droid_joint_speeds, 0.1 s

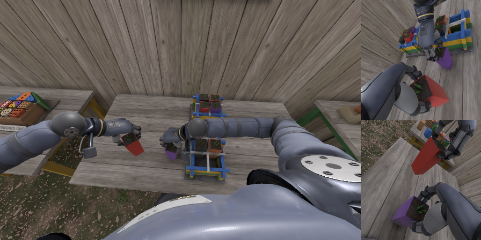R joints 43 44 -76 129 39 -60 23, 362 -39 138, 1 0 -100, 51 86 0, 51, tips 15 13 124, 24 79 125, 6 79 125, -10 40 61, -21 40 55. L joints 66 62 -80 127 79 -51 -7, 402 132 223, 1 0 -100, -33 94 0, 51, tips 15 -13 124, 23 -79 125, 6 -79 125, -10 -43 56, -22 -42 51. Torso joints 800. Base. Camera 120 -19 701, 56 -15 -82, -26 -97 0

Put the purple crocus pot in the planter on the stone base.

[0.33, 0.07, 0.13, 0.14, 0.54, -0.15, -0.19, 0.62, 0.000, 0.000, 0.000, 0.000, 0.000, 0.000, 0.000, 0.000, 0.000, 0.001, 0.005, -0.012, 0.000, 0.000, 0.000, 0.04, -0.23, 0.02, 0.47, -0.09, -0.18, 0.18, 0.62, 0.000, 0.000, 0.000, 0.000, 0.000, 0.000, 0.000, 0.000, 0.000, 0.000, 0.000, 0.000, 0.000, 0.000, 0.000, -0.001, 0.000, 0.000, 0.00]
